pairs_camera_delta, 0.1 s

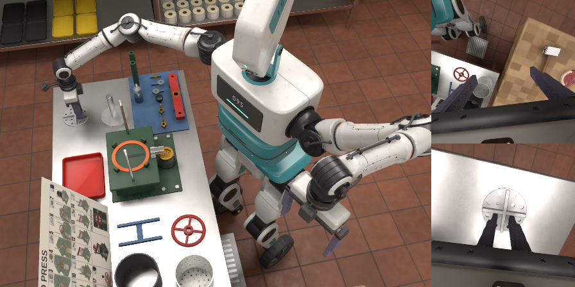R -564 -127 1788, -1 57 82, -25 -80 55, 27. L 219 210 1042, -1 57 82, 64 63 -43, 128. Base. Camera 1409, 1 -57 -82

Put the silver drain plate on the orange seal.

R: position x=+0 y=+0 z=+0 grip=-27 | base forward=+0 left=+0 turn_left=+0.0
